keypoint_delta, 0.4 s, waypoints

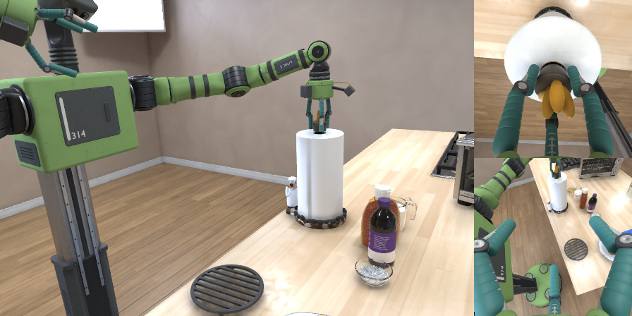R -286 -48 675, 70 42 57, 71 -37 -60, 102. L 252 220 1073, 0 100 0, -7 0 -100, 46. Camera 545, -2 28 96, 100 7 0

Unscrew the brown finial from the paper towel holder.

R500500501497501502503497497 L500500501541500538459500460
